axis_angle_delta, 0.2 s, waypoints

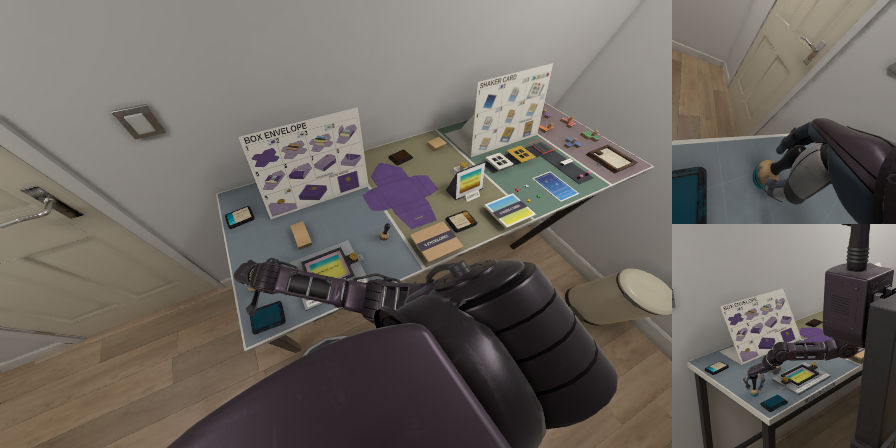R 426 91 39, 8 6 -100, 82 57 10, 33, tips 13 17 104, 20 62 105, 5 62 105, -8 34 55, -18 33 50. Base. Head -29 57. Camera 112 -35 712, 47 -26 -84, -48 -88 0

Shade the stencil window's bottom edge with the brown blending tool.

position: 0.0 -0.1 1.9; gripper: 3.3; thumb: 0.0 0.0 0.0; index: 0.0 0.0 0.0; middle: 0.0 0.0 0.0; ring: 0.0 -0.1 0.1; little: -0.1 0.0 -0.1
base: 0.0 0.0 0.0
head: -0.3 -0.3
